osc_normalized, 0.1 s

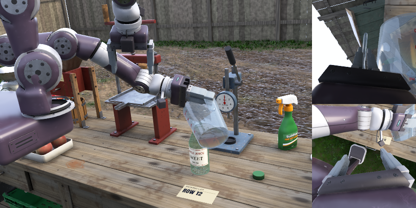R 294 -291 468, 26 25 -93, 46 -88 -11, 94. L 469 -441 331, 26 -93 -26, 36 34 -87, 14. Camera -445 -890 678, 77 55 -32, 55 -83 -11

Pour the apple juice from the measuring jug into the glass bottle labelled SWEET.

[0.000, 0.000, 0.000, 0.000, 0.000, 0.000, -1.00, 0.003, 0.002, 0.003, 0.000, 0.000, 0.000, 1.00]
